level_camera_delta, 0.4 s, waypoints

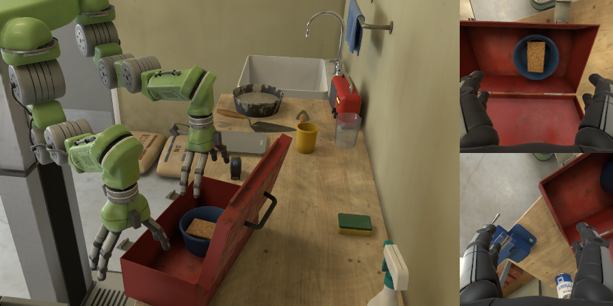R -202 662 727, 0 100 0, 79 0 61, 126, tips 18 -74 147, 18 74 147, -18 74 147, -18 -74 147. L -56 646 1004, 6 100 -3, 40 0 92, 126, tips 19 88 136, 18 -89 137, -18 -89 137, -18 89 137. Camera 1770, 0 50 87, 100 -1 0

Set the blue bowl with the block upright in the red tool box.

done
